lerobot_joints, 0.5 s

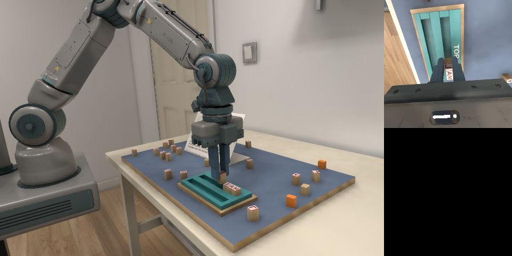R joints 18 35 -39 103 28 52 17, 410 -364 72, 1 1 -100, 100 7 1, 16. Torso joints 421. Base. Camera 109 -812 299, 46 86 -22, 87 -48 -7
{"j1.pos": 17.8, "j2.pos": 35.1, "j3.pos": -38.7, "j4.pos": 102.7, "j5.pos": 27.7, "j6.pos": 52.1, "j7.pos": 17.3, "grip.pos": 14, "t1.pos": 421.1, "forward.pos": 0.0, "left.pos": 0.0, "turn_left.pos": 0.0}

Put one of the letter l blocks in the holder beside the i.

{"j1.pos": 18.5, "j2.pos": 36.1, "j3.pos": -38.0, "j4.pos": 102.7, "j5.pos": 28.4, "j6.pos": 51.1, "j7.pos": 16.6, "grip.pos": 0, "t1.pos": 421.1, "forward.pos": 0.2, "left.pos": 0.0, "turn_left.pos": 0.0}
